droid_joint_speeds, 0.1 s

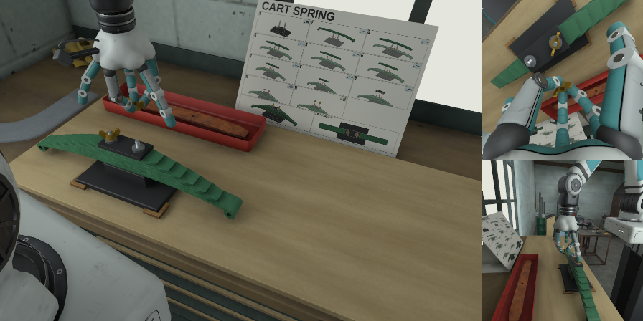R joints -31 21 117 0 41 20, 461 244 170, 1 1 -100, 98 19 1, 12, tips 0 -12 146, 96 -31 141, 8 11 146, -9 13 146, -97 -32 141. Torso joints 766. Base. Camera 62 -237 546, 65 38 -66, 52 -85 2

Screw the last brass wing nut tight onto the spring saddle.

[0.10, -0.41, 0.61, 0.03, -0.20, -0.49, 1.00, 0.000, 0.000, 0.000, -0.012, 0.006, 0.007, 0.000, 0.000, 0.000, 0.000, 0.000, 0.000, 0.000, 0.000, 0.000, 0.000, 0.000, 0.000, 0.00]
